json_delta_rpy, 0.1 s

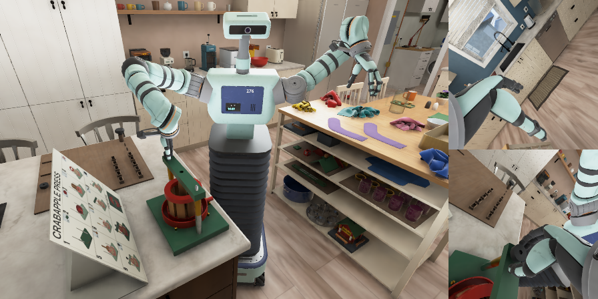R 421 -259 215, -1 1 -100, -97 -24 1, 42, tips 12 12 105, 18 66 106, 3 67 106. L 312 391 422, 0 0 -100, -91 -42 0, 81, tips 13 10 103, 18 -89 104, 3 -90 105. Base. Camera 1145 -36 644, -87 -3 -49, -4 100 1

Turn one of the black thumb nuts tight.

{"right": {"position": {"x": -0.5, "y": 0.1, "z": 0.1}, "rotation": {"roll": -0.1, "pitch": 0.0, "yaw": 12.1}}}
